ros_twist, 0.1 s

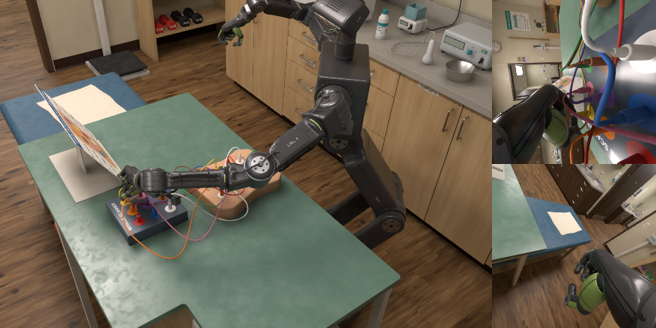R 481 -351 1108, 0 1 -100, 99 -17 0, 11, tips 18 28 106, 18 66 108, 6 43 74, -10 40 66, -21 39 59. L 661 487 979, 72 13 -68, -18 98 -1, 0, tips 16 -37 107, 19 -53 109, 7 -45 62, -10 -44 56, -22 -42 51. Base. Camera 99 1520 1989, 13 -77 -62, -98 -17 1

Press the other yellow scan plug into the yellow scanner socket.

right_twist: {linear: {x: 0.000, y: 0.000, z: 0.000}, angular: {x: 0.00, y: 0.00, z: 0.00}}
right_gripper: {position: 0.011}
right_thumb: {thumb_x: 0.000, thumb_y: 0.000, thumb_z: 0.000}
right_index: {index_x: 0.000, index_y: 0.000, index_z: 0.000}
right_middle: {middle_x: 0.000, middle_y: 0.000, middle_z: 0.000}
right_ring: {ring_x: 0.000, ring_y: 0.000, ring_z: 0.000}
right_little: {little_x: 0.000, little_y: 0.000, little_z: 0.000}
left_twist: {linear: {x: 0.001, y: 0.004, z: -0.018}, angular: {x: 0.00, y: 0.00, z: 0.00}}
left_gripper: {position: 0.000}
left_thumb: {thumb_x: 0.000, thumb_y: 0.000, thumb_z: 0.000}
left_index: {index_x: 0.000, index_y: 0.000, index_z: 0.000}
left_middle: {middle_x: 0.000, middle_y: 0.000, middle_z: 0.000}
left_ring: {ring_x: 0.000, ring_y: 0.000, ring_z: 0.000}
left_little: {little_x: 0.000, little_y: 0.000, little_z: 0.000}
cmd_vel: {linear: {x: 0.000, y: 0.000}, angular: {z: 0.00}}
